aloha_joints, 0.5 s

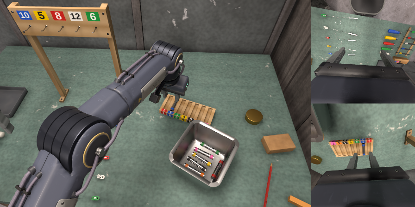R joints 15 57 -27 35 7 67 -8, 657 -501 919, 22 -9 -97, 36 93 0, 34. L joints -38 36 0 80 -16 77 43, 445 -28 1046, 0 0 -100, 0 100 0, 110. Torso joints 491. Camera 162 -481 1507, 62 5 -79, 3 -100 -3
[-0.657, 0.635, -0.006, 1.388, -0.281, 1.344, 0.747, 1.00, 0.259, 1.000, -0.470, 0.614, 0.117, 1.167, -0.145, 0.31, 0.491]

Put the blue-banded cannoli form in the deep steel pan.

[-0.657, 0.635, -0.006, 1.389, -0.281, 1.344, 0.747, 1.00, 0.338, 1.195, -0.450, 0.411, 0.134, 1.143, -0.104, 0.31, 0.491]
